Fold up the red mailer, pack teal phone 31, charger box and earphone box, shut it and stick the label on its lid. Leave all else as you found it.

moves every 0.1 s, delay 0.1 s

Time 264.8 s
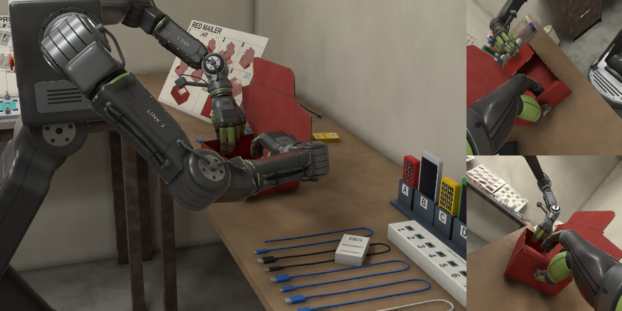C520 R518649632474576559469435570047t515516624i524578625m506578626r490540566l478539560e485620539 L494658683501600500467501594003t517460622i522441624m507443623r490457556l478458551e431574737

R501504507490498496500m500496499e512489505 Lt503465479m499511495
R500503505487499494500t500507499i500497499m500496499r500500498
R498503502485499493500i500497500m500497500r500501498l500500499
R498503502485500492500t500506500
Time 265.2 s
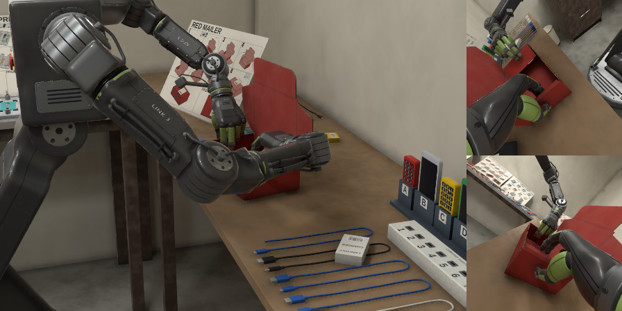C520 R518651633477585548465447577038t516520624i524574625m506574624r490540564l479539558e489616540 L494658683501600500467501594003t517460622i522441624m507443623r490457556l478458551e431574737

R498503502485500492500i500498500m500498500
R498503502485500493500t500506500i500498500m500497500
R498504502484500493500i500497500m500496500
R498505502484500493500t500505499
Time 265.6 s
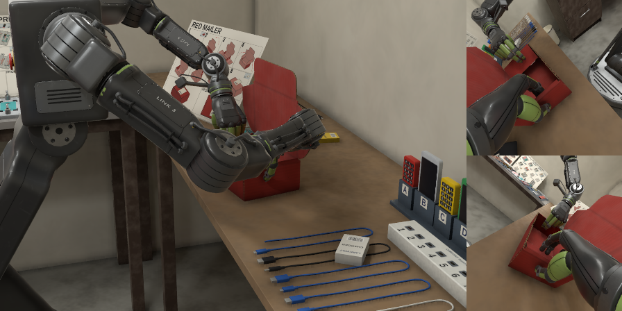C520 R518653633486594530460467585033t516524624i524572625m506572624r490541563l479539557e493611540 L495658683501600500467501594003t517460622i522441624m507443623r490457556l478458551e431574737

R499504501484500493500t500506499i500496500m500496500
R499503500485500493500t500507498i500496499m500496499
R499503501485499493500t500508498i499496499m500496499l500501499
R498503501484499492500t500508498i499496499m500496499
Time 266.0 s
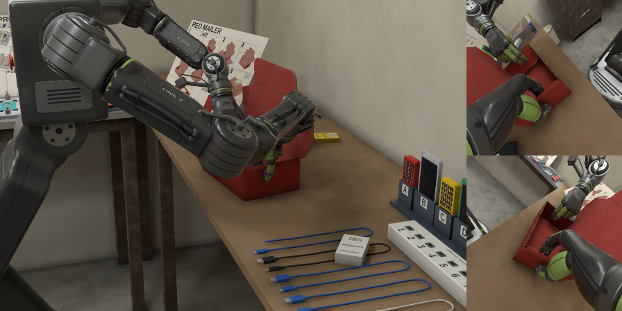C520 R518655633497600504458495591023t516529623i524567625m506567624r490541563l479539557e498605544 L495658683501600500467501594003t517460622i522441624m507443623r490457556l478458551e431574737

R498503501484500492500t500508499r500500499e510486517
R498503502484500493500t501508499i500497500m500497500
R499503501488500494500t501509498i500497500m500497500l500500499
R499502501494500497500t501511497i500496499m500495499
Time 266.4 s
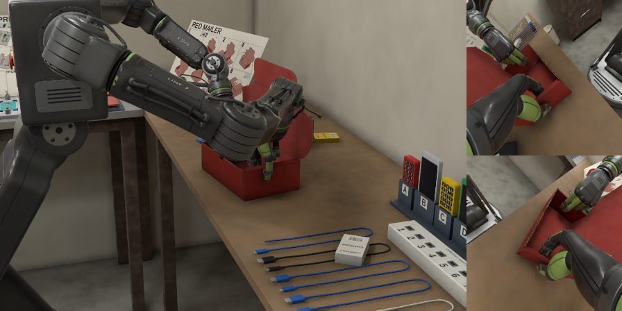C520 R518656632509598480458521588016t515532623i523563624m506563623r490541562l479540556e502600552 L495658683501600500467501594003t517460622i522441624m507443623r490457556l478458551e431574737

Rt501512497i500495499m500495499r499500499
Rt501514496m500495499
Rt501515495i499495499m500494498
Rt501516495i499494499m500493498l501500499
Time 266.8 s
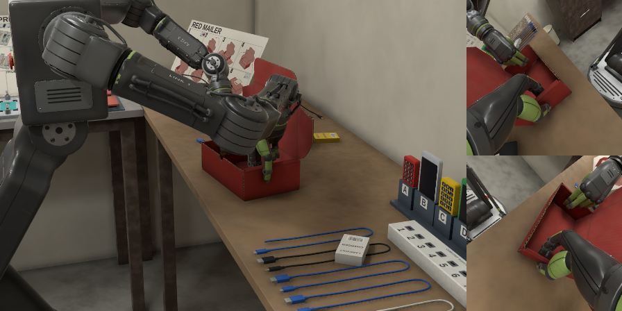C520 R519656632511596475459527587012t516533623i523560624m506561624r490541561l478540556e503599554 L495658683501600500467501594003t517460622i522441624m507443623r490457556l478458551e431574737

Rt501518494i499494498m499492497r500501499
Rt502519493i499493498
Rt502521493i499493498m499491497
Rt502522492i499492497m500491496r500500499l500500499
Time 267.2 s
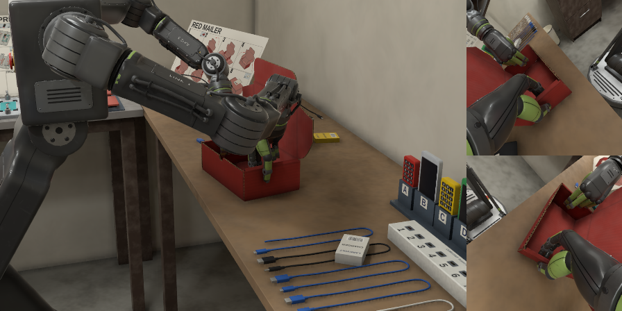C520 R519656632511596475459528587010t516534623i523559624m506560624r490541560l479540555e503599554 L495658683501600500467501594003t517460622i522441624m507443623r490457556l478458551e431574737

Rt502523491i499492497m500490496
Rt502524491i499491497
Rt502525490m499489495
Rt503526489i499491496r500501499
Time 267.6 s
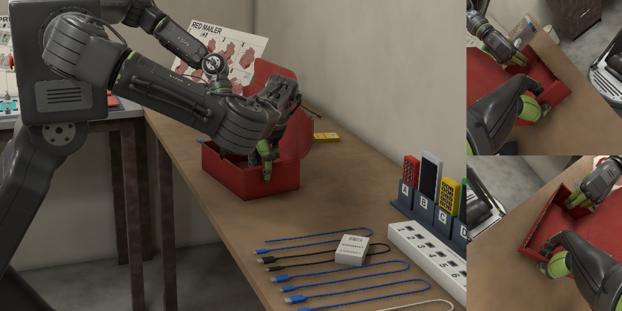C520 R519656632512596475459527587009t516535623i523558624m506559624r490541559l478540554e503599554 L495658683501600500467501594003t517460622i522441624m507443623r490457556l478458551e431574737

hold
Rt503527488i498490496m499488494l500501499
Rt503528487m499487494r500500499
R498501501499500500500t503529487i498489496
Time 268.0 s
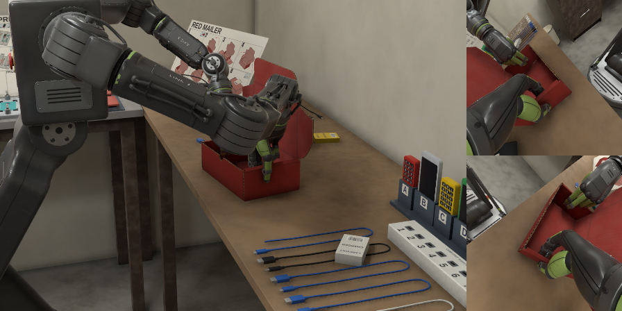C520 R519656632511596475459527587008t516535623i523558624m506559624r490542559l478540554e503599554 L495658683501600500467501594003t517460622i522441624m507443623r490457556l478458551e431574737

R498502502495500498500t504530486i499488495m500486493
R498503502492500496500
R498504502492500496500t504532485m499486493l501500499
R497504501491500497500t503533484i498488495r500501499
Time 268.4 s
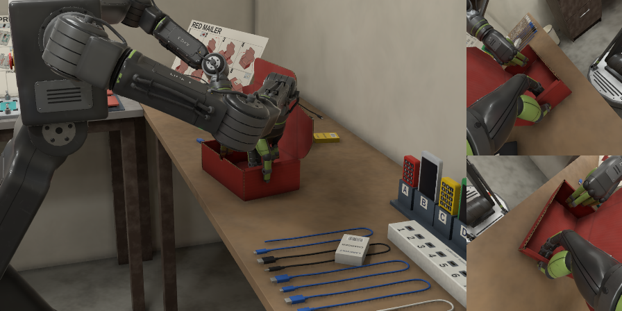C520 R519656632514595471460532586008t516535623i523557624m507559624r490542558l478541553e503598556 L495658683501600500467501594003t517460622i522441624m507443623r490457556l478458551e431574737

R498505501491500497500t504534483m498485493
R499505502492500497500
Rt505535482i498488495m500484492r500500499
hold
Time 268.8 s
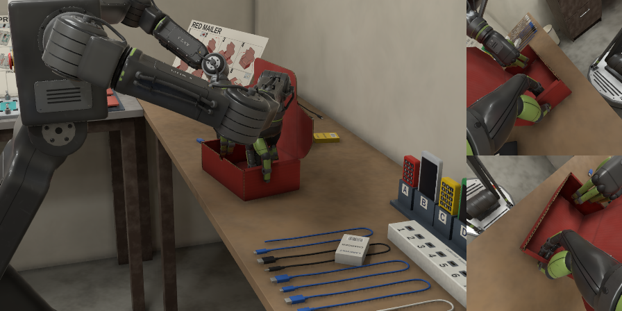C520 R519657632518590460462544581007t515535623i523556623m504559624r490543557l479541552e504597561 L494658683501600500467500594003t517460622i522441624m507443623r490457556l478458551e431574737

Rt505537480i497487494m501483491l500501499
hold
R497504501497500499500
hold
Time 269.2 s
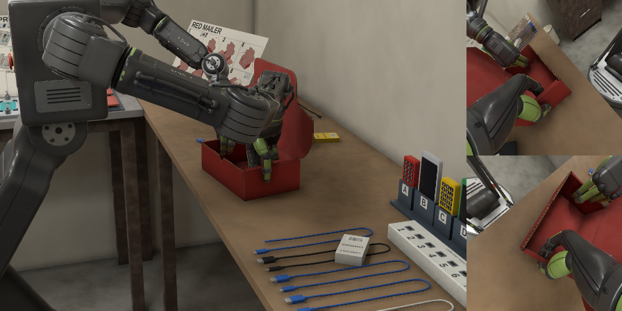C520 R519657632518590460462544581007t516536623i522556623m508559624r490543557l478542551e504597561 L494658683501600500467501594003t517460622i522441624m507443623r490457556l478458551e431574737

L498503500t501481491i499510496m499505498
L498501500t500499500i500501500m500501500
L498500500t500502500i500498500m500498500
Lt500503500i500496500m501496500
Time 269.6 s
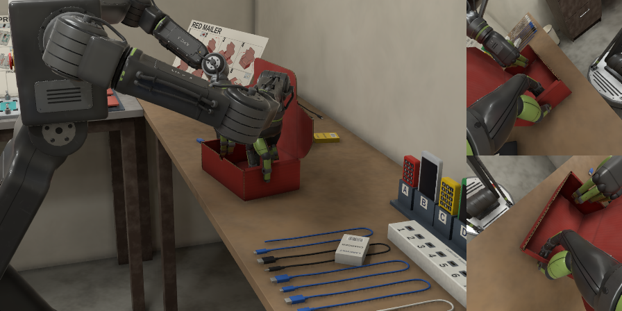C520 R519657632519590460462544581007t516536622i522556623m509559623r490543556l478542551e504597561 L494658683501600500467500594005t517462623i522441624m506443623r490457556l478458551e431574737

L499495500t500500499i500498500m500498500
Rm496482490r500501499 L499484500t500502500i500497500m500497500
L500476499t499510501i501495501m500494501r500502503l500502504
L500474499t499512502m500493502r500503504l500501503
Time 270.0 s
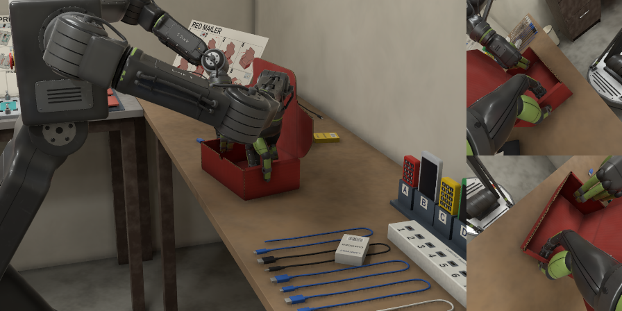C520 R519657633519590460462544581007t514536622i521556623m504560624r490543556l478542551e504597561 L494654683501600500467500595012t517465623i522437624m507439623r490457556l478458551e430572737

L499478500498497499500t499510501i501496501m500494502r500502506l501502506
R499503498 L498483500493493497500t499504501i501497501m500496502
L497487500490490496500t499502500i501497500m500497500l500500503
L497489500489489495500m500498500r500500502l500500502
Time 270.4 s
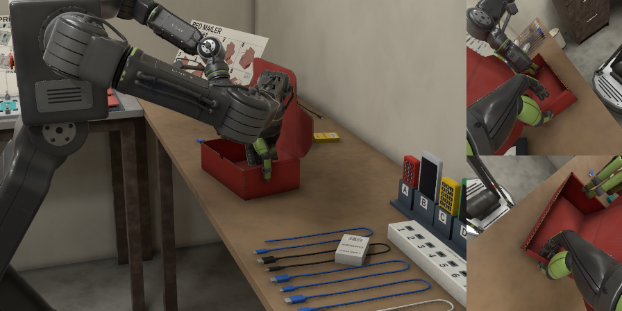C520 R519657633518590460461544581007t513536622i521556623m501560623r490543556l478542551e504597561 L494645683504600494461507592029t515476624i523431626m507432625r490460563l479461557e425569739

L496490498489488495500t500501500i500498500m500498500r500500502
L496490498489488494500r500500502
L496491497488489494500t500501500r500500502l501500501
L496492496488490493500t500501500i500499500
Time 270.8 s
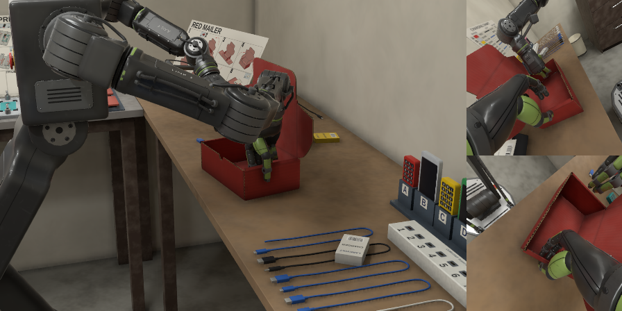C520 R519657633518590460461544581007t513536622i521556623m501560623r490543556l478542551e504597561 L493642682513597481449523583032t515477624i523429625m507430625r490460565l478461559e415571742

L496493495489491492500m500499500
L496493494490491491500t500501500
L496494493489491490500i500499500
L496495492489491490500
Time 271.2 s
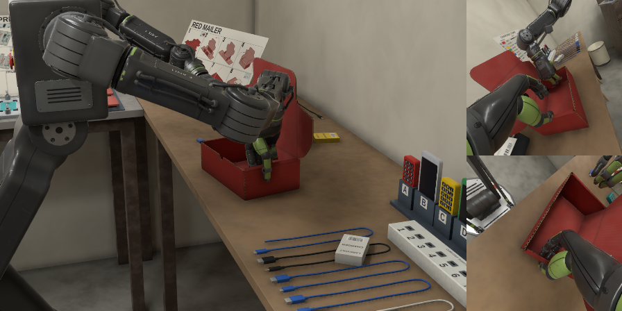C520 R519657633518590460461544581007t513536622i521556623m501560623r490543556l478542551e504597561 L492638680527591468442542570034t515478624i523428625m507429625r490460566l479461559e405576743

L496497492490491490500t500501500m500499500
L497497492490492490500
Rt506536481i500486494m504480489 L497498494492493492500e483521494
hold
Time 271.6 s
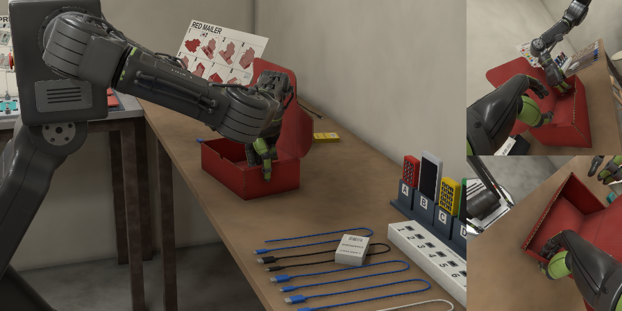C520 R519657633518590460461544581007t513536622i521556623m501560624r490543556l478542551e504597561 L491636677544580460441560554036t515478624i523428625m507428625r490460566l479461559e395585741

hold
Rm498482491
hold
Lt502499500i500498500
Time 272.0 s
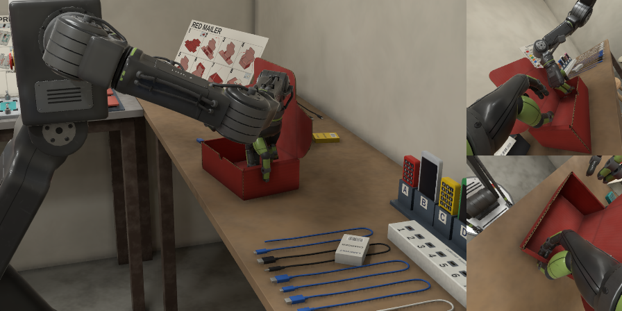C520 R519657633519590460462544581007t517536622i524557623m510559623r490543556l478542551e504597561 L491636676548577458442564550036t515479624i523428625m507428625r490460566l479461559e393588740

Rt502536481m495483492 Lt523488499i501485500m500491502r500501504l500500501
Lt546468489i502462495m499470504r499496528l500501512
Lt549449472i503444481m499440492r494459553l494486536
Lt526439458i502449474m498438481r492407534l484446541
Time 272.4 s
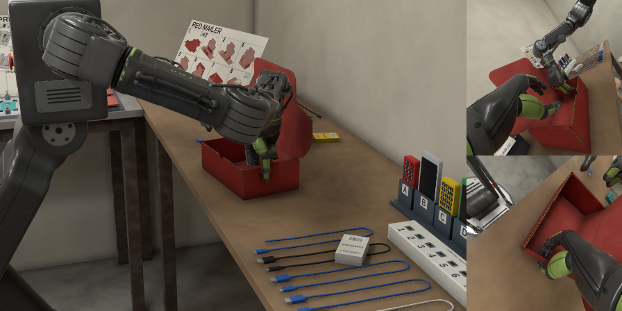C520 R519657633519590460462544582007t515536622i524557623m508559623r490543556l478542551e504597561 L491636676548577458442564550041t551460620i525400624m507406630r490460585l479462567e393588740

Lt495446460i501472482m498458479r492403501l480421514
Lt486467475i500490492r499443483l486434489
Lt492488490i499498499r501486491l496469484
Lt498504504i494516513m499514510r502504503l500492493
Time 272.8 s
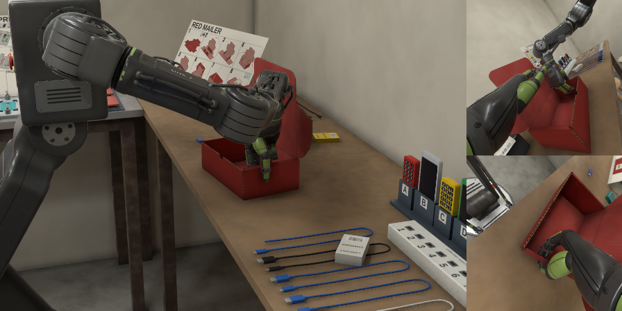C520 R519657633519590460462544582007t515536622i524557623m508559623r490543556l478542551e504597561 L491636676548577458442564550026t560398575i527361602m504353608r482362604l460383591e393588740

Lt496519512i491547526m499559517r502535516l502512509
Lt486532513i492575523m501594490r505581502l508551515
Lt474542504i496568510m502582456r506587467l516576489
Lt471539494i500545498m501541452r505556450l514562462
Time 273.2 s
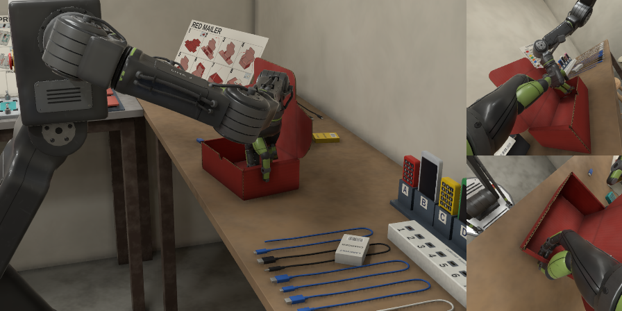C520 R519657633518590460462544582007t515536622i524557623m508559623r490543556l478542551e504597561 L491636676548577458442564550000t548421588i517420629m506434615r487425617l464416604e393588740

Lt479527495r502518464l514527459
Lt489512496i500507498l505504480
Rt505536481m497482491 Lt496503499m500501497r500501494l501501494
Lt497502498i500502499r500499495l500500497
